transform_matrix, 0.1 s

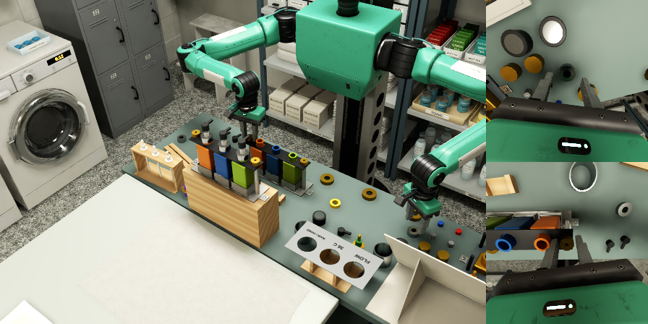R 533 -79 134, 0 0 -100, 16 -99 0, 31. L 498 521 48, 1 0 -100, -50 -87 0, 52. Base. Camera 1535 810 1162, -56 -52 -65, -64 77 -7
right matrix: 0.986 0.165 0.000 0.533 0.165 -0.986 0.004 -0.079 0.001 -0.004 -1.000 0.134; gripper: 0.031
left matrix: 0.866 -0.500 0.006 0.498 -0.500 -0.866 0.000 0.521 0.005 -0.003 -1.000 0.048; gripper: 0.052
base: 0.000 0.000 0.000

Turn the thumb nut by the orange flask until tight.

right matrix: 0.809 0.588 0.005 0.533 0.587 -0.809 0.005 -0.079 0.008 -0.001 -1.000 0.134
